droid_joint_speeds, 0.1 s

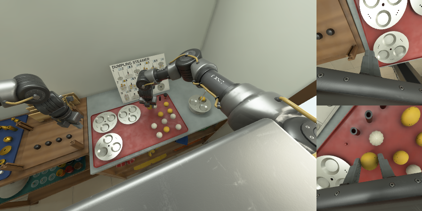R joints 80 10 -115 73 -62 -14 5, 586 -146 74, 18 -10 -98, -50 -86 0, 40. L joints 96 33 -116 99 -66 1 -55, 521 268 187, 0 0 -100, -50 -87 0, 0. Torso joints 861. Base. Head -22 54. Camera 118 -26 747, 54 -22 -81, -37 -93 0

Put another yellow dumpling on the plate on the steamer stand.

[0.04, 0.22, 0.01, 0.28, -0.02, -0.09, 0.03, 0.69, -0.01, 0.01, 0.00, -0.02, 0.01, 0.01, -0.03, 1.00, -0.001, 0.000, 0.000, 0.00, 0.00, 0.00]
